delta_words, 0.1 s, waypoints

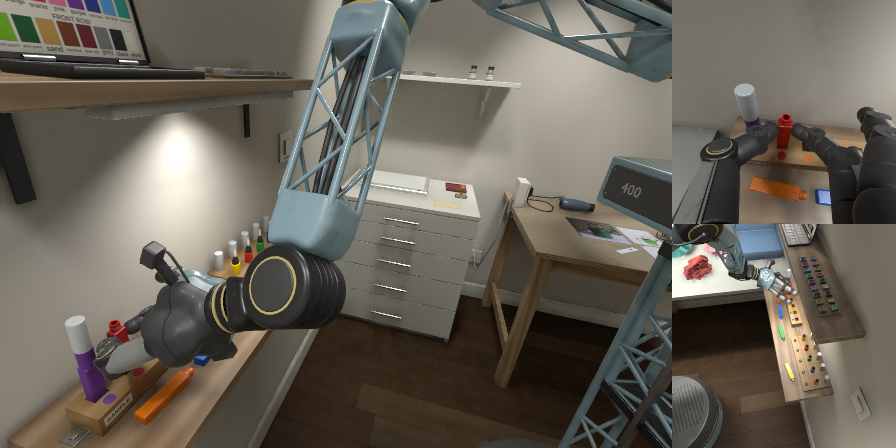R -260 344 359, -84 49 23, 24 -4 97, 16, tips 0 -20 176, 30 102 172, 0 20 178, -30 102 172. Base. Camera 443, 3 41 91, 100 -7 0

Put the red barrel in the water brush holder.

R right 1 down 16 tipaway 0 close 16t500504499i500500500m500493498r500500500 B500500499
